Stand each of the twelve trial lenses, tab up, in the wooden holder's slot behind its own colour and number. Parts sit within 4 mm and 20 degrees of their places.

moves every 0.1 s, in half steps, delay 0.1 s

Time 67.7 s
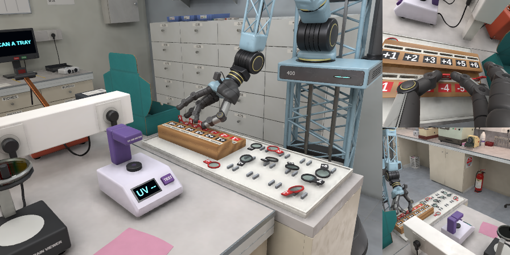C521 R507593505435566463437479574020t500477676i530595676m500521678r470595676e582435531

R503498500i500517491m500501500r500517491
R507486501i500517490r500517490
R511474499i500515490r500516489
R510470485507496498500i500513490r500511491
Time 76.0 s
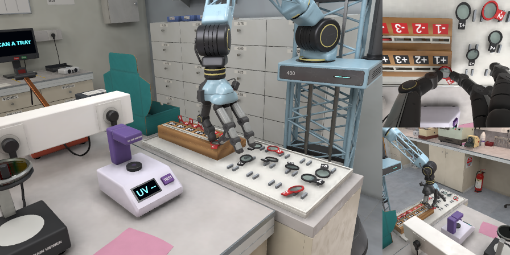C521 R516590464500600500565500424016t500479675i530611667m500518677r470616664e549450549

Ri500512492
Ri500509493
Rt500499500
Rr500501499
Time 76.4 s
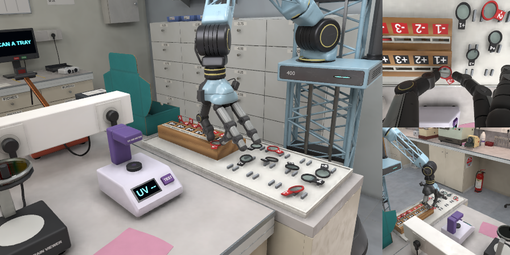C521 R516590464500600500565500424026t500474676i530624658m500524678r470624658e549450549

R500492500
R500484500500502500500
R500480497506516499500
R498482496511534499500
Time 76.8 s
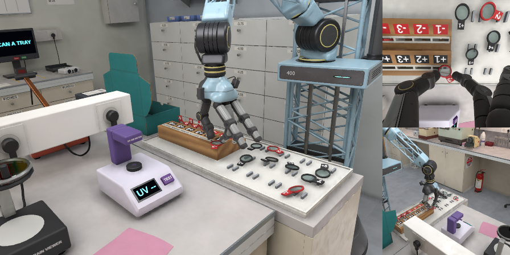C521 R516588464500600500564500423026t500474676i530625657m500524678r470625657e550450549

R498486490516554500500
R496488492520568501500e520510447
R496490489523574503500e519518438
R496494486526574506500e518522433
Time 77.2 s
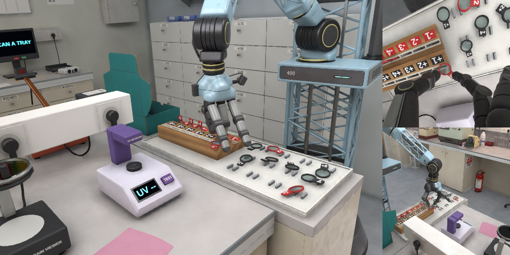C521 R515585462503599513521513403027t500474676i530625657m500524678r470625657e555451539

R496496486527574508500e521526429
R497498487526574513500e520530431
R497502487527574517500
R496502486528572520500
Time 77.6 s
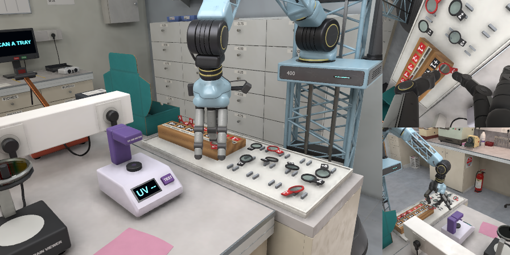C521 R514584460507595530467530411027t500474676i530625657m500524678r470625657e559457524

R498506486528570523500
R497506487528570525500
R497508487529568528500
R496510486530566529500
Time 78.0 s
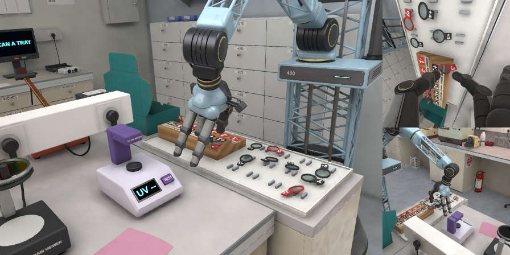C521 R514585458509590543427535441027t500474676i530625657m500524678r470625657e562463514

R496510486531566532500
R496512489529564534500
R496514489530560537500e512566450
R498518490528554535500
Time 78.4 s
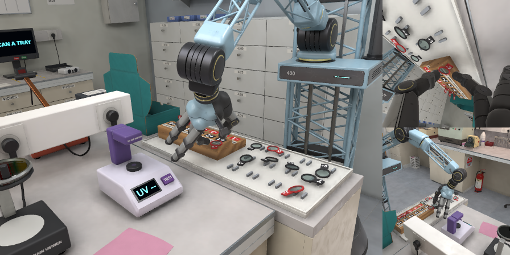C521 R513586455513582556403522489027t500474676i530625657m500524678r470625657e566476500

R496520492525546533500
R498518496521536528500
R500516500513522518500
R500518500507512511500
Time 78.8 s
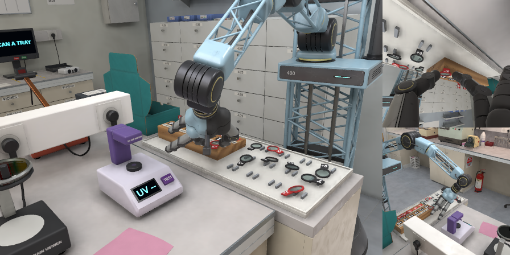C521 R513590454514574566402499522027t500474676i530625657m500524678r470625657e568489492

hold
hold
R499500502
hold
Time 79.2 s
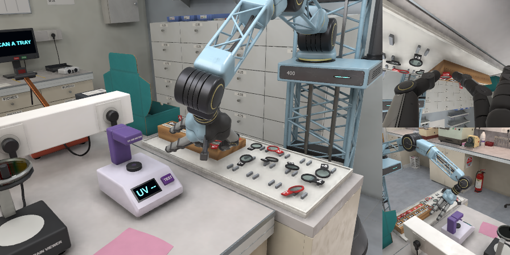C521 R513592454514573566403496525027t500474676i530625657m500524678r470625657e568492490

hold
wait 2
R502504504500498500500
R502508507500496500500
R502508507
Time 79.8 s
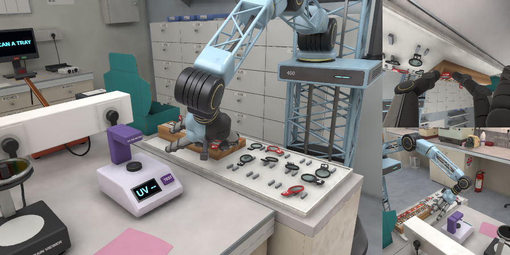C521 R513593455513573567403496524027t500474676i530625657m500524678r470625657e568491490

R502506504t500501500m500498500
Rt500505500m500495500
R500502500
Rm500495500
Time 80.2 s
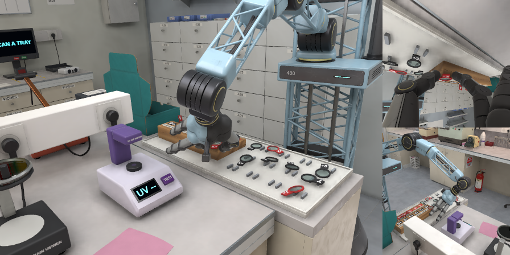C521 R513594455513573567403496523024t500475676i530625657m500523678r470625657e569491490

Rt500505500m500495500
Rt500504500m500495500
Rt500499500m500499500
Rt500502499i500499501m500495498r500498501
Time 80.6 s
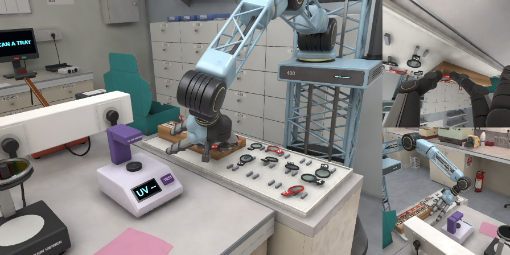C521 R513594455513573567403496523015t500480676i530625657m500518679r470625657e568491490

Rt500505498i500496504m500491496r500494505
Rt500508497i500491508m500488495r500493506
R500498500i500491508m500490496r500492506
R500490500i500492506m500489496r500492506
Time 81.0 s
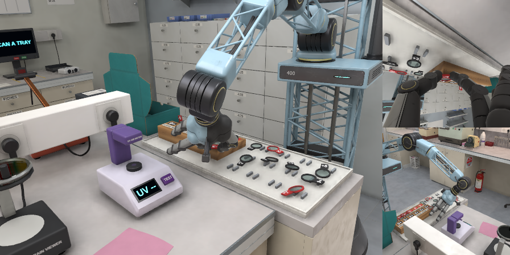C521 R513594455513573567403496523013t500480676i530621660m500516678r470620661e568491490

R499482502i500491506r500492506
R500468510491502505500i500494504r500492505
R502460520478504511500i500498501r500492505
R502458530469506516500r500492505
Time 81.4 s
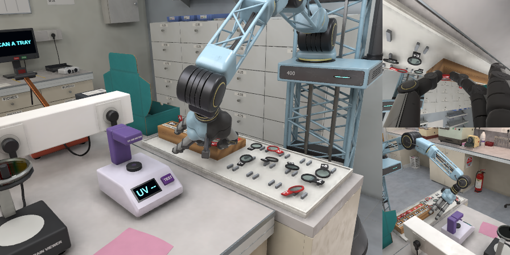C521 R513590456512576563403495524013t500480675i530605672m500516677r470609668e570481494

R502470532466508516500i500503498r500492505
R501478531465510515500r500492505
R502478535463510517500r500493504
R503478541462510518500
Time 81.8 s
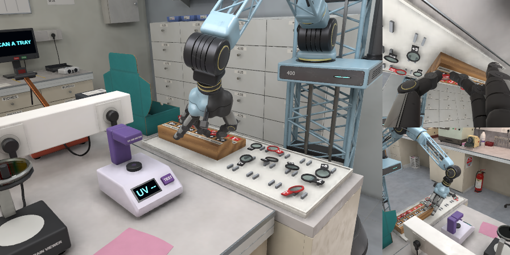C521 R513585461506589546405491530013t500480675i530603673m500516677r470601673e574462504

R503480544461510520500
R502484545460512521500
R502486548459512526500
R503486554457512527500
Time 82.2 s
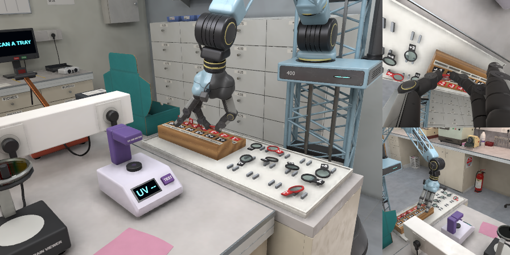C521 R514582470495598520409487540013t500480675i530604673m500516677r470597676e581442520

R505488555458512530500
R503492554461514533500
R506496551464514532500
R505498545468512531500
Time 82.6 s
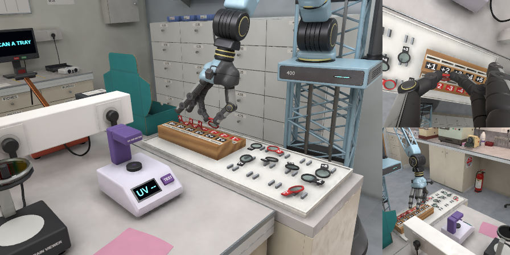C521 R514580481471595490418481554013t500480675i530604673m500516677r470597676e595426536

R504500537473510527500
R503504528480508522500
R502504522484508520500
R500504526484508520500
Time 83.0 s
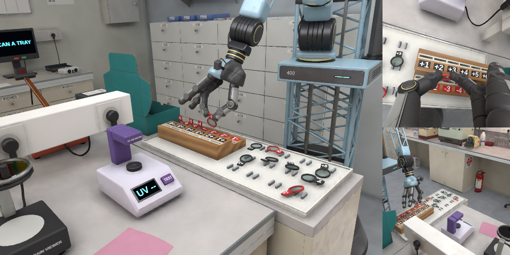C521 R515580488455586477425478563013t500480675i530604673m500516677r470597676e603424535

R502504527482508522500
R502512532482508526500
R502518532479508529500
R502520527484508523500
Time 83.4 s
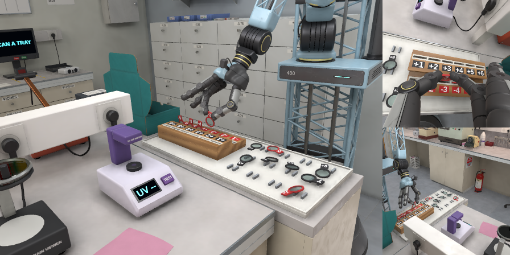C521 R515581493441575469432476570013t500480675i530604673m500516677r470597676e608427527

R500520516490504512500
R499514507496502505500
hold
hold
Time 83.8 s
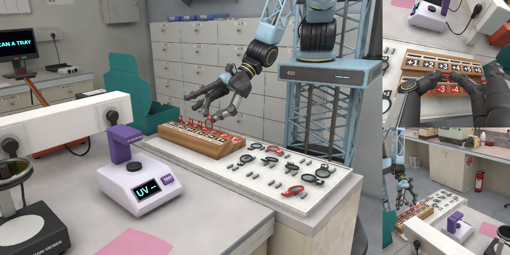C521 R515584497433565465437475574013t500480675i530604673m500516677r470597676e607432518

hold
hold
R501512498
R503524497
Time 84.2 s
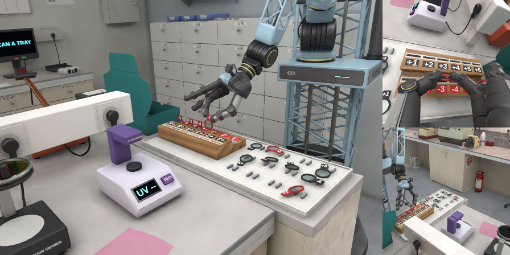C521 R515585497432565466438475574013t500480675i530604673m500516677r470597676e607433518

R501526496e494524469
R500518497
R502508501
hold
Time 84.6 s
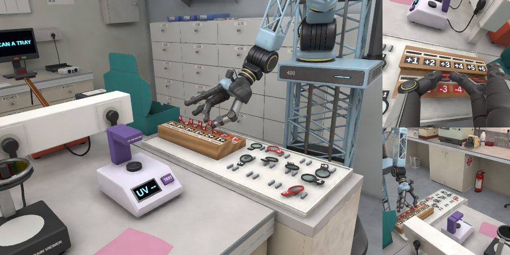C521 R515589496432565466438474574013t500480675i530604673m500516677r470597676e605437513

R500500500
hold
R500502500
R500508500
R500514500
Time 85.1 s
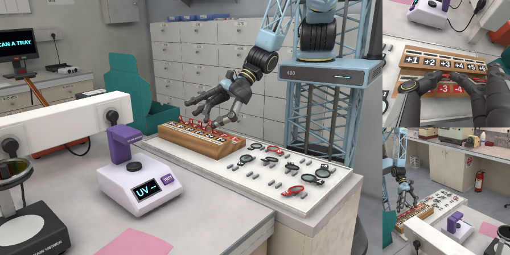C521 R515590496432565466438475574013t500480675i530604673m500516677r470597676e605437512

R500516500
R499512502t500506498i500503498m500492497r500499500
R499506502t500502499i500501499m500497499
R500502500t500499500i500501500m500501500r500501500
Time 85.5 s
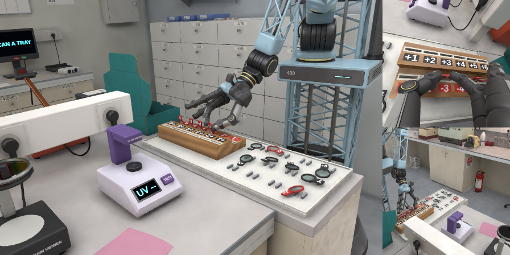C521 R515592496433565466438475574013t500480675i530604673m500516677r470597676e603439510

Rr500501500
Rt500499500i500502499m500501500
Rt500499500
Rt500497500i500501500m500503500r500501499
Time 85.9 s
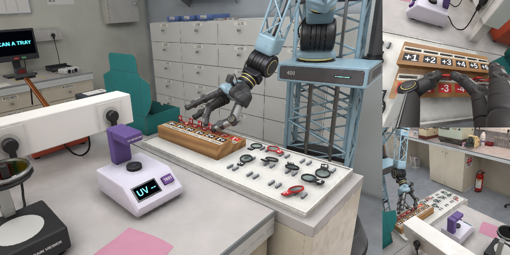C521 R515593496433565466438475574016t500479676i530604673m500518678r470598676e603440510

Rt500497500i500501499
Rt500498500i500502499r500503498
Ri500512492m500502500r500514492
R502498501i500511493r500516490
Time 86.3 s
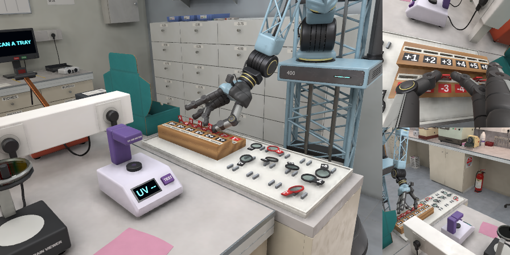C521 R515593496433565466438475574022t500476676i530603674m500521678r470599674e603440510

R506486502i500515489r500518489
R514474501502498501500i500508493r500514489
R525474492510492498500i500507494r500511491
R535484479521486493500t500498500i500508493m500502500
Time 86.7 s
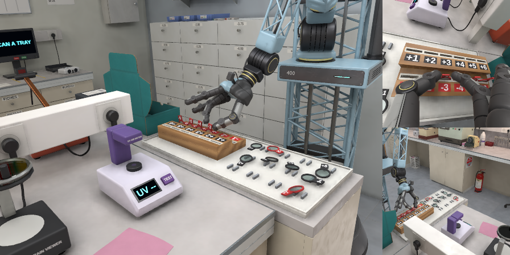C521 R517589497433565466437474573023t500476676i530617664m500522678r470619662e607435514

R546494468534476489500t500495500m500505500r500504497
R560500461544466484500
R566504456546458481500
R566506456545456479500i500501499
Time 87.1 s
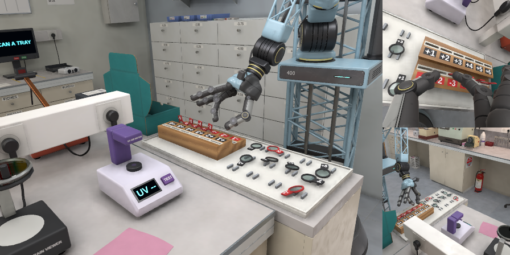C521 R526588491443577471424465555029t500473676i530624658m500526678r470625657e615431518

R560508461540456479500
R553508466535460479500
R546506468531462481500
R545508467526462480500e444494535
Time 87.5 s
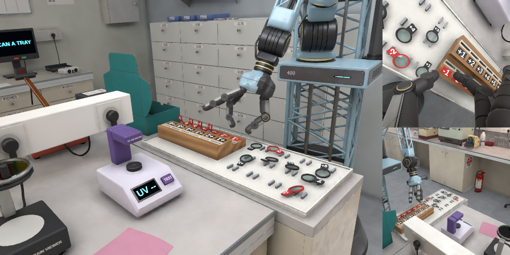C521 R540590482464592482407466515032t500471676i530624657m500527678r470625657e612426526

R545508467523464480500
R546512468520462478500e445508515
R550516466523456475500e438514507
R549518465521456473500e433522500
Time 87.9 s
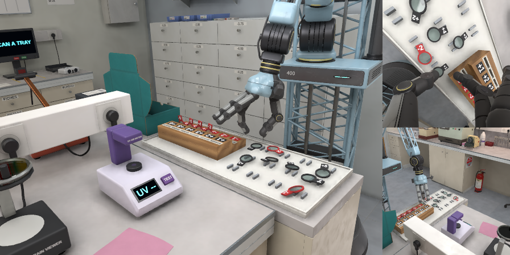C521 R549592477478597490403477488032t500471676i530625657m500527678r470624657e605426529

R539518470516462474500e437524495
R530518478511472480500e448522494
R520518488506482487500e462520493
R511514493503490493500
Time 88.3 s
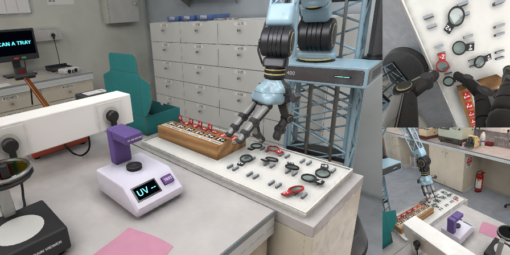C521 R558595471496600499408496460032t500471676i530625657m500527678r470624657e594430528

R504508495
hold
hold
hold
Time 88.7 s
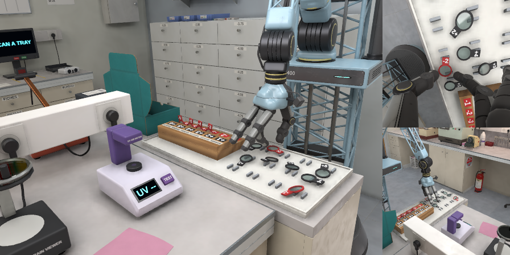C521 R559597470499600500410500456032t500471676i530625657m500527678r470624657e592432526

hold
R503506500
R503514500498500499500
R503516500
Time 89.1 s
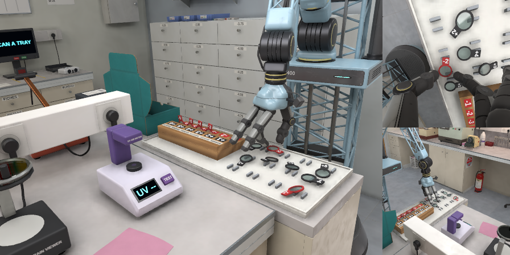C521 R560598470500600500410500456032t500471676i530625657m500527678r470624657e592433526

R500512500
R500506500
R500504500
hold
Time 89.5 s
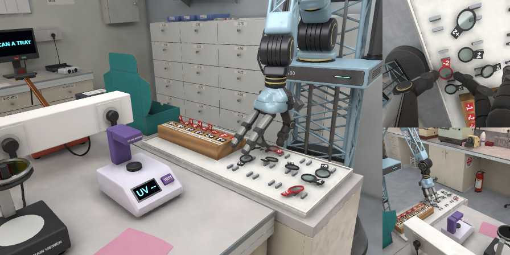C521 R560600469500600500410500456032t500471676i530625657m500527678r470624657e590434525

Rt500503500m500497500
Rt500505500m500495500
hold
Rt500505500m500495500
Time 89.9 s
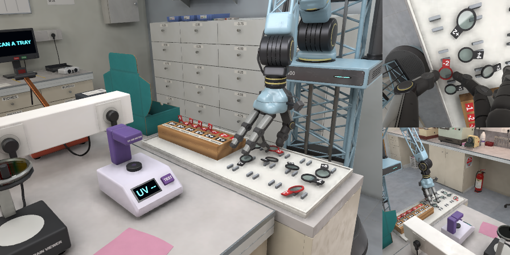C521 R560600469500600500410500456027t500474676i530625657m500524678r470624657e590434525

Rt500505500m500495500
Rm500495500
Rt500505500m500495500
Rt500505500m500495500
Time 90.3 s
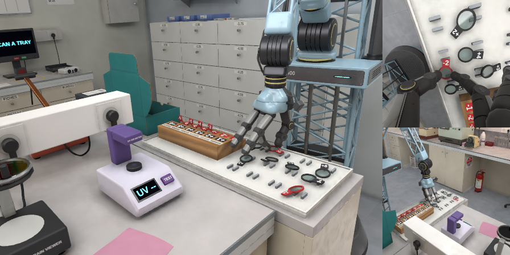C521 R560600469500600500410500456017t500478676i530625657m500519678r470624657e590434525

Rm500495500
Rt500501500m500498500
Rt500504498i500498502m500493497r500499501
Rt500507497i500493506m500488495r500495504
Rt500509496m500485493r500492507
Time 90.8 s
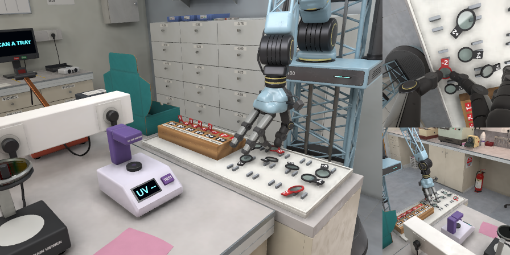C521 R560600469500600500410500456014t500480676i530624658m500518678r470624658e590434525

Ri500492506m500485494r500492506
Ri500492506r500492506
Ri500492506r500492506
Ri500492505r500492505
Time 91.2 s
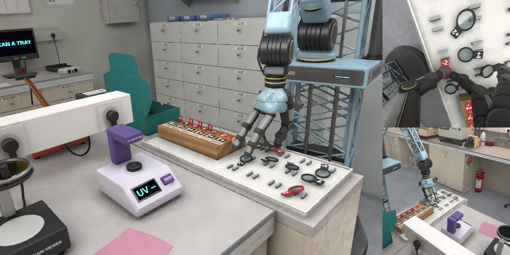C521 R560600469500600500410500456014t500480676i530614665m500517678r470614665e590434525

Ri500492505r500492505
Ri500492505r500492505
Ri500492505r500492505
Ri500492505r500492504
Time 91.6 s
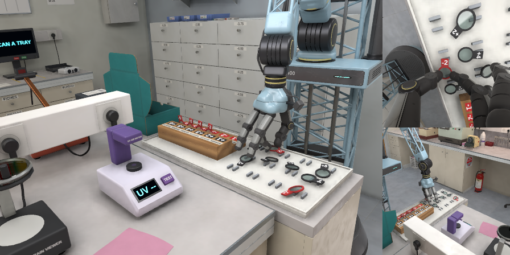C521 R560600469500600500410500456014t500480676i530605671m500517678r470605671e590434525

hold
hold
R502494501t500508497m500487495r500496501
R499482502t500507497m500488495
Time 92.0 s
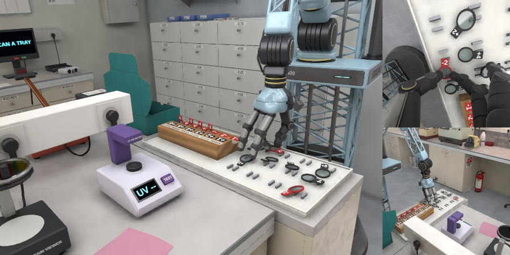C521 R560600469500600500410500456014t500480676i530598675m500517678r470597675e590434525

R488464498500502500500t500506498m500490496r500497501
R473452496500508500500
R441450494500518500500m500491497
R412456488500526500500t500505498
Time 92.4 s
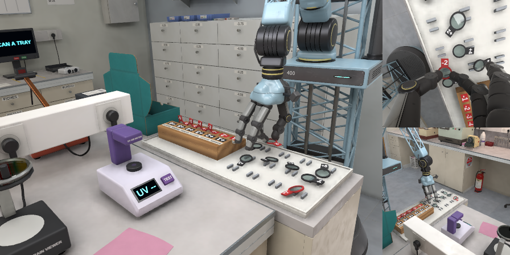C521 R554591469500600500408500462014t500480676i530598675m500517678r470595676e591431530

R392468485500534500500i500500499m500492497r500501500
R387482484500536500500i500501499r500502500
R392492488500534500500i500501499r500502499
R399498488500532500500i500500499r500502499
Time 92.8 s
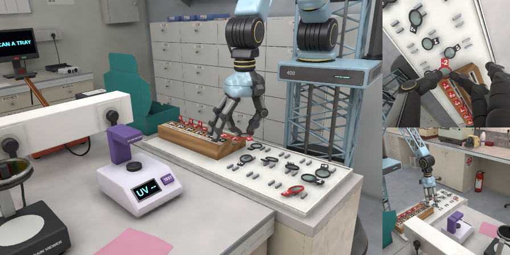C521 R534586466500600500402500482014t500480676i530598675m500517678r470596676e586433529

R418504490500528500500r500502499
R436508490499522502500
R458510495500516503500i500501500r500502499
R474510497500510503500
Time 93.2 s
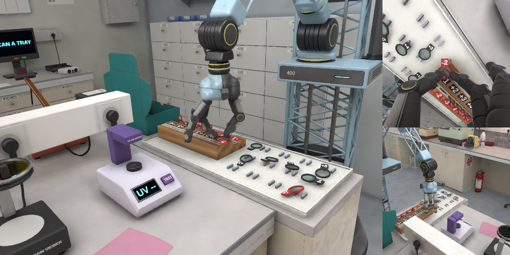C521 R517588465500600500400500502014t500480676i530598674m500517678r470598675e578441525

R488506498
R496504499
hold
hold
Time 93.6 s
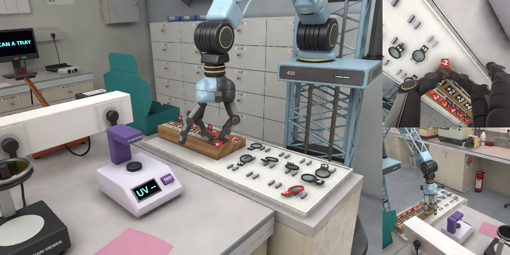C521 R516589464500600500400500504014t500480676i530599674m500517678r470599674e578442524

hold
Ri500501499
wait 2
R499504502
R497508503
R497508503
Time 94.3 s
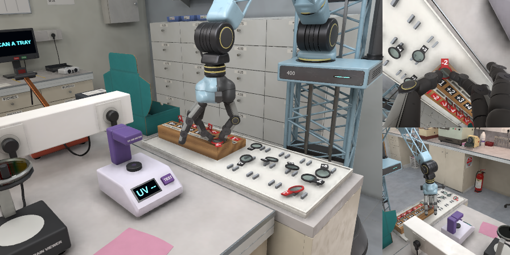C521 R516589464499600500400499504014t500480676i530600674m500517678r470599674e577442524

R499506502m500493497r500501500
Rt500502499i500507497m500496498r500507496
Rt500497500i500517490m500502499r500518489
R500500500t500494500i500517489m500506500r500519487
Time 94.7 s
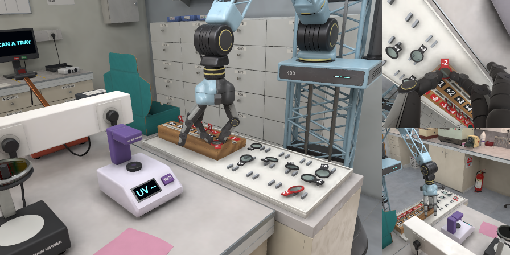C521 R515590465499600500400499504014t500480676i530603672m500517678r470602672e577442524

Rt500494500i500516489m500507500r500518487
Ri500512491m500506501r500511491
hold
Ri500503497m500501500
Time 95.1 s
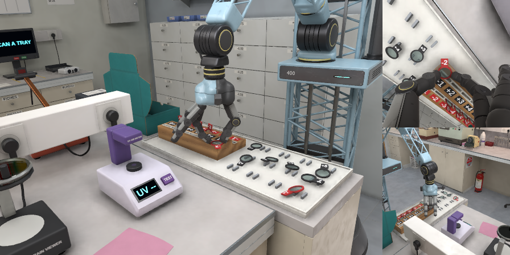C521 R515590465499600500400499504025t500474676i530622660m500523678r470622659e577442524

R500498500
R500492500i500501499
R501486498501500498500i500504497
R501488493514500498500
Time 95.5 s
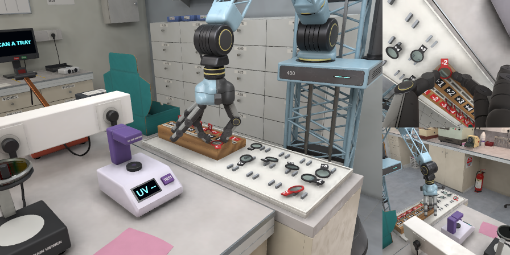C521 R515590465499600500400499504027t500474676i530622660m500524678r470624657e577442524

R503494484530498501500i500502498e514532447
R504502470544494502500e513558420
R502506466553494504500e515582399
R500510464557494505500e516600390
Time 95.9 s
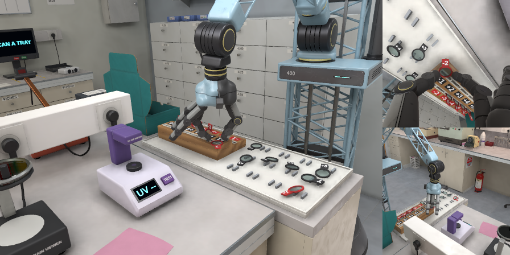C521 R516588462499598518400499502027t500474676i530625656m500524678r470624657e579448515

R503514464555494505500
R504516467550494504500
R502514476544496502500
R502514481534496502500
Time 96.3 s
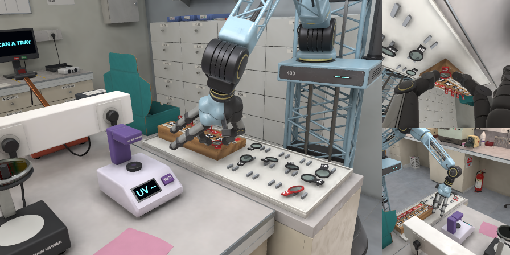C521 R516590455496583556400496498027t500474676i530625657m500524678r470624657e582474491

R500512490524498502500
R503508497514498501500
R500506500
hold
